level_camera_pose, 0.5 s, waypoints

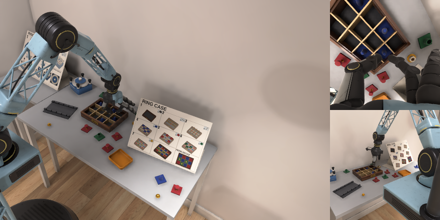R -196 1094 1212, 2 99 14, 97 -6 22, 16, tips 0 -21 176, 30 121 161, 0 18 178, -30 118 162. Camera 1987, 7 65 75, 99 -11 0
R451773553502599514597494522016t500500500i500500500m500500500r500500500

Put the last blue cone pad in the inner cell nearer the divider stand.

R450770550502599513597495522029t500492500i500505496m500508500r500506495
